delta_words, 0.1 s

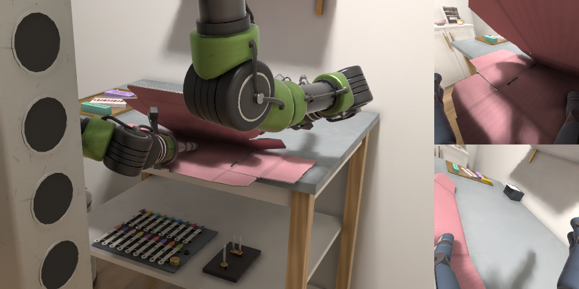R 134 316 1132, -31 24 92, 74 -54 39, 126, tips 0 -94 134, 12 100 130, -12 100 130. L -151 395 1088, -28 29 92, 96 9 27, 126, tips 0 103 127, 12 -101 129, -12 -102 129. Base. Camera 1170, 1 34 94, 100 -2 0

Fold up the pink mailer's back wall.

R left 3 down 14 near 3 tipright 1t500482484i500502499m500502499 L left 1 down 7 away 1 tipnear 1 tipleft 4t500504497i500499499m500501500 B500500500
